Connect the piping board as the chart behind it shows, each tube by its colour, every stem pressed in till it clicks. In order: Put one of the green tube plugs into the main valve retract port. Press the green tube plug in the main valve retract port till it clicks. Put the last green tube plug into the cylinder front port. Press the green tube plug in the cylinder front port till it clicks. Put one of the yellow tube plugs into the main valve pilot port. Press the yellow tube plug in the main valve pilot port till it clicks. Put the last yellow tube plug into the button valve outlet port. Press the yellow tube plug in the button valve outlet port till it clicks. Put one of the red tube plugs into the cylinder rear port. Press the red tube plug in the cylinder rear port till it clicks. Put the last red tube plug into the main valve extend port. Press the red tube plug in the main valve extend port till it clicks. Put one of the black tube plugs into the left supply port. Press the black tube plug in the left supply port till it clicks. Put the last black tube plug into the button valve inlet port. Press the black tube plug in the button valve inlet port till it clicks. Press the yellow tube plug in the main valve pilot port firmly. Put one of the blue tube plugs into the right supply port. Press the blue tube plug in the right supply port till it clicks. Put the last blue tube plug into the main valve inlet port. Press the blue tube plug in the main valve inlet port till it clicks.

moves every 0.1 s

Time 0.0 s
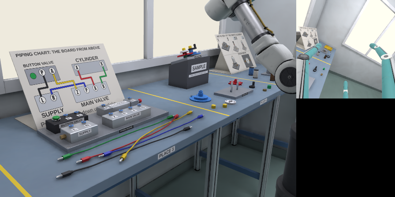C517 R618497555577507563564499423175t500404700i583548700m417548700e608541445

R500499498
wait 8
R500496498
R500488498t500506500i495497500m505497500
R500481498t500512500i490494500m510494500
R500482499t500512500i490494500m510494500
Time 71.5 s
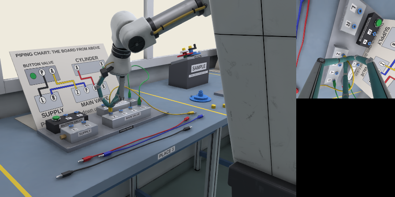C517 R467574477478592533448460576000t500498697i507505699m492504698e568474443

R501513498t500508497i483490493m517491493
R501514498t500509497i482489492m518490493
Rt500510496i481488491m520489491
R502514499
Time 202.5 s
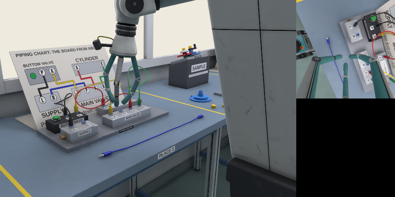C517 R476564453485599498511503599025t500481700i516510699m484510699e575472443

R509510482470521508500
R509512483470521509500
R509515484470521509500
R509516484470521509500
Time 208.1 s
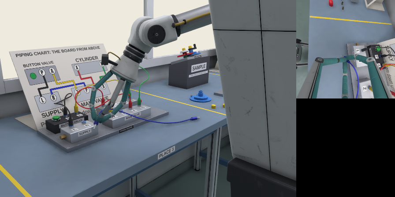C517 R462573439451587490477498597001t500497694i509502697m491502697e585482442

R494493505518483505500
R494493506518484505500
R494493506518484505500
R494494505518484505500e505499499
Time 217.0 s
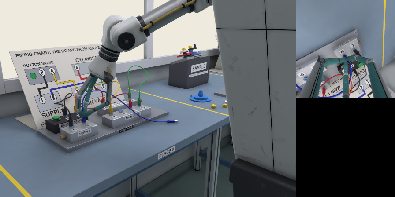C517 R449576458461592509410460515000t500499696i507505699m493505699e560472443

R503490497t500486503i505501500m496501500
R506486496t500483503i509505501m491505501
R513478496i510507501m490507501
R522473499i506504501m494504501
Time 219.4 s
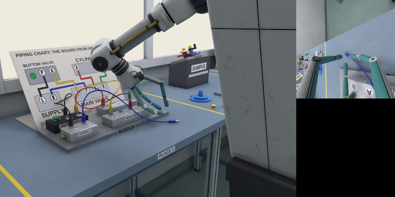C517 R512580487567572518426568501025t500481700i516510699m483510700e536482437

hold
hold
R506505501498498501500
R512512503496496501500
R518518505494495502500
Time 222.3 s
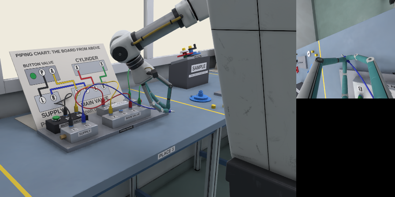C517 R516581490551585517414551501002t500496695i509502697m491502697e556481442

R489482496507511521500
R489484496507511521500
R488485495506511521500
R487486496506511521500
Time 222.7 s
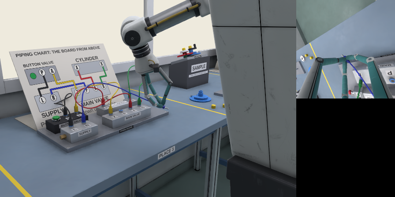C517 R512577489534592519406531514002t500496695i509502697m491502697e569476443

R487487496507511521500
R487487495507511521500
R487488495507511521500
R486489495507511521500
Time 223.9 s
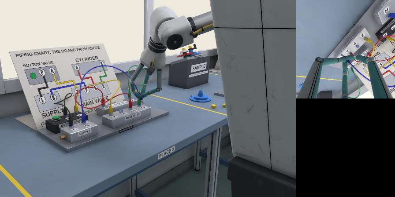C517 R493568487473587542426454548002t500496695i509502697m491502697e599481439

R483497494507510522500
R481498494507511522500
R478500493507510521500
R474503492507509518500
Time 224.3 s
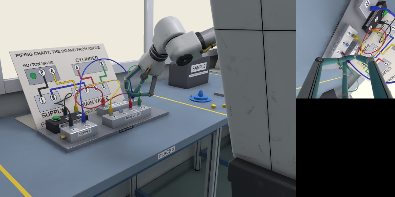C517 R486567486459574553446434552002t500496695i509502697m491502697e602488438

R471506493505507514500
R476511494503504509500
R483513496502502505500
R492510497
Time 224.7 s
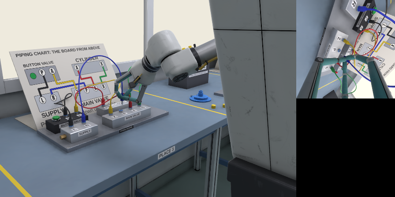C517 R477570485454567559458425552002t500496695i509502697m491502697e597494438

R496505498
hold
hold
hold
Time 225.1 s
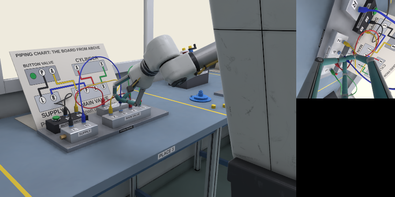C517 R476571485454566559459425552002t500496695i509502697m491502697e596496438

hold
R500501498500500499500
R500503498500500498500
R500505498
R500505499
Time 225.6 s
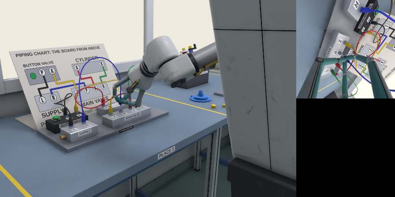C517 R476573485455567559458426552002t500496695i509502697m491502697e595496438

R500505499500500499500
R500505499
R500505498e499500500
R501506498
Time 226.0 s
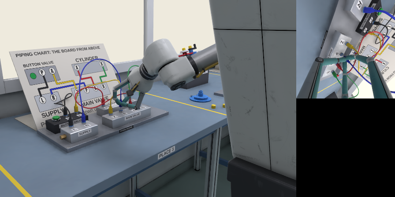C517 R476575485455567559457426552001t500497695i509502697m491502697e594497438

R501505498
R501505497
R500505498
R500506498
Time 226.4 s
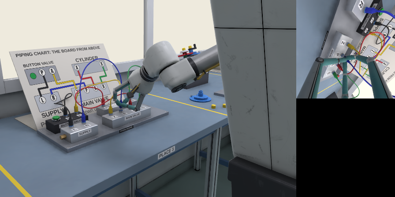C517 R476576485455567559457426551001t500498694i509503697m491502697e594497438

hold
hold
hold
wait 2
R500500498t500506498i480491491m521491491
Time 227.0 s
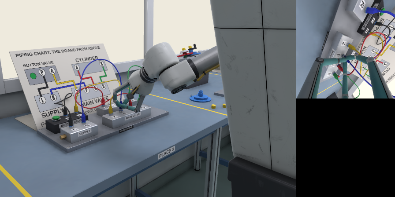C517 R476577485455567559457426551001t500498694i509503697m491502697e594498438

R500499499499500499500t500498502i490497497m510497497
R499495501494500495500t500489504i501503501m499503501
R497492503487500491500t500487504i505505502m495505502
R496489504482500487500t500490503i505505502m494506502
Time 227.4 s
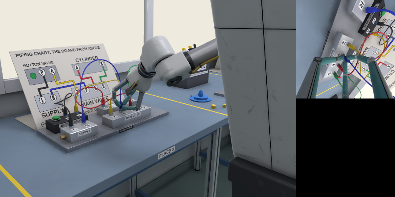C517 R476577485459574553453433558014t500486699i512505699m488506699e592495439

R495488504480500486500i505505502m495505502e474467510
R495488504480500485500m499502500
R495488503481500486500i501503501m501500500
R496491501486500490500m501499500
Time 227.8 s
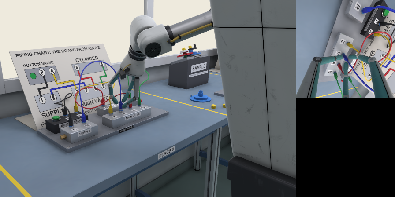C517 R476574486473590535444455570021t500484700i515509700m486509700e583485442

hold
hold
R500498498499500499500i499500500
hold
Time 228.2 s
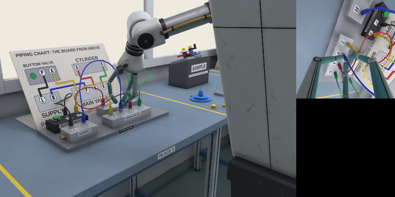C517 R475574486475592531443461572020t500484700i514509700m486508700e580482443

Ri499499499
hold
hold
hold
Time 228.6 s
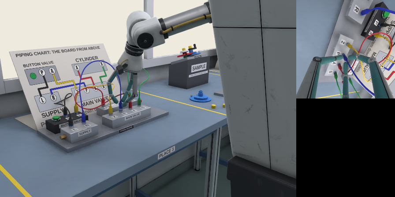C517 R475574486475592531443461572019t500484700i513508699m486508700e579482443

Ri501500500
hold
hold
hold
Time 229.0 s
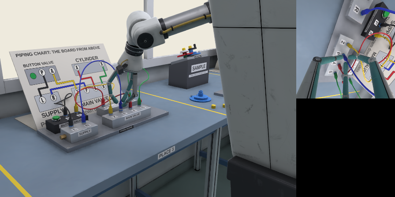C517 R475574486475592531443461572019t500484700i513508699m486508700e579482443

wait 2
Rt500503500i498498501m503498500
Rt500505500i497498500m505497500
Rt500505500i496497500m505497500
Rt500505500i495497500m505497500
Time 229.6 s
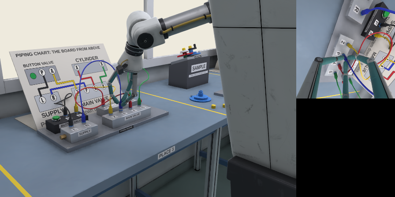C517 R475574486475592531443461572010t500489700i510506699m490506700e579482443

Rt500505500m501499500
Rt500505500i500500499
R500500499t500504499i494497498m507496498
R500503499t500510496i486492495m516491494
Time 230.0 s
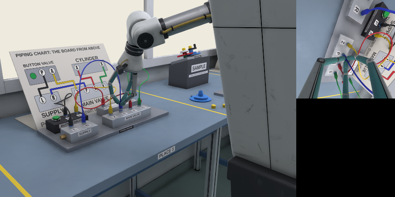C517 R475574486475592531443461572006t500493700i509505699m490506700e579482443

R500506499t500515493i479488491m522487490
R500509498t500516493i478487490m523486489
R500511499t500512495i481489491m521488490
R500512499t500511496i480488491m522487490
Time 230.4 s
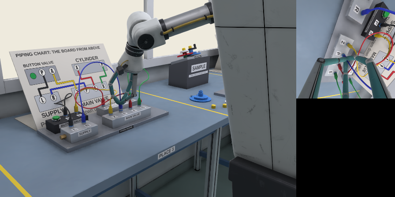C517 R475574486475592531443460572000t500497697i507504699m493504699e579483443

R500512499i479488491
R501513498
R501514498500500500500
hold
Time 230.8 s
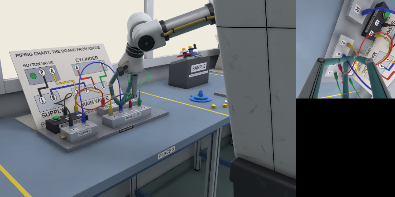C517 R476575486475591532443460571000t500497697i507504699m493504699e579484443

R501512499
R501511498
R501512498
R501513498
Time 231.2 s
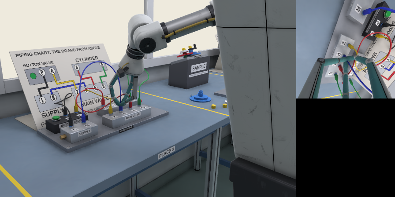C517 R476576486474591532443459571000t500498697i507504699m493505699e580484443

R502514498
R502515498499500500500
hold
R502515498500500499500
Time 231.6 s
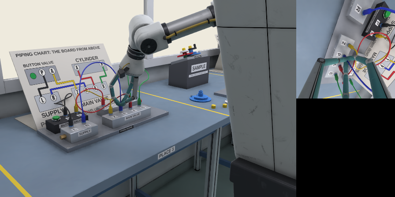C517 R476576485473591533444458571000t500498697i507505699m493505699e581485442

hold
R502515498
R502515498
R502516498499501499500
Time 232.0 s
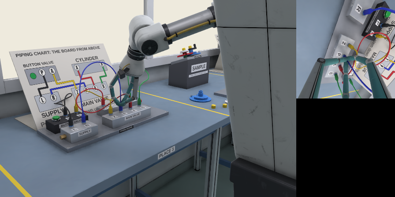C517 R476576485473590534444457570000t500498697i507505699m493505699e581485442

hold
hold
R502515498499500499500
hold
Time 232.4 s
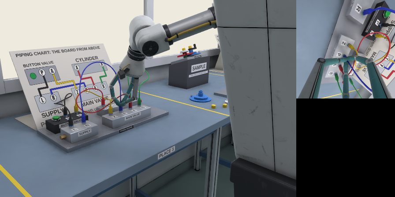C517 R476576485473590534444456571000t500499697i507505699m493506699e581485442

hold
R502515498
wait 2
R500497499i480487491
R502495498t500502498i488491494m514491493
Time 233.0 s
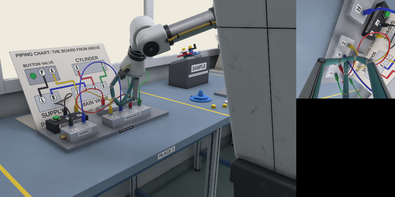C517 R476576485472590535444456570000t500499697i507506699m493506700e582485442

R502491498t500490502i501499498m500499498
R504487495t500483503i508505500m492505500
R507479490i509506501m490507501
R510473486t500496501i505503501m495503501
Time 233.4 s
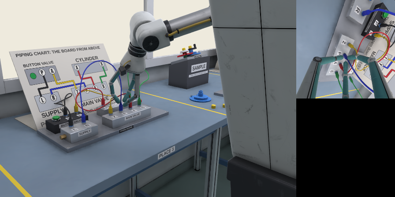C517 R477573484473590533444457571020t500483699i514508699m486508699e584484442

R514466480t500496500i504502500m496503500
R519460476t500491500i507504500m493505500e525482496
R523457472t500486500i512507500m488507500
R526455470
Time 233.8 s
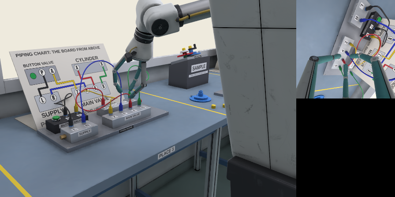C517 R483560478473590534444457571039t500473699i522513699m478513699e592478441

R528457468
R530458467
R531460466
R532463466
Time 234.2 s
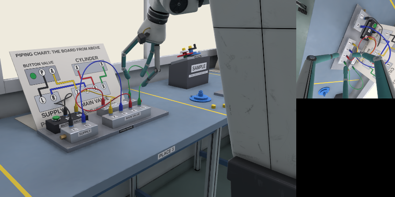C517 R493547467473590534444457571050t500469699i527516699m473516699e603474437

R529467469
R526474473
R516483482
R508492490
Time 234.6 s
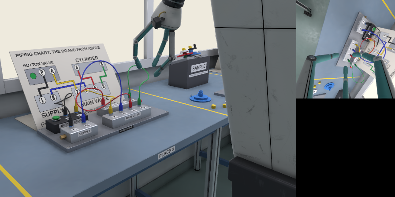C517 R502537458473590534444457571050t500469699i527516699m473516699e612473434

hold
hold
hold
hold
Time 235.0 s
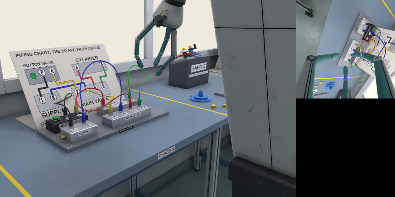C517 R502537457473590533444457571050t500469699i527516699m473516699e613473433

hold
hold
hold
hold
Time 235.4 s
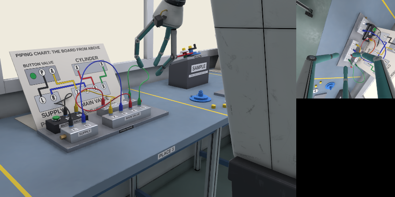C517 R502537457474591533444457571050t500469699i527516699m473516699e613473433

hold
hold
hold
hold
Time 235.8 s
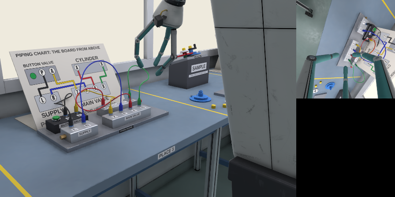C517 R502537457474591533444457571050t500469699i527516699m473516699e613473433

done
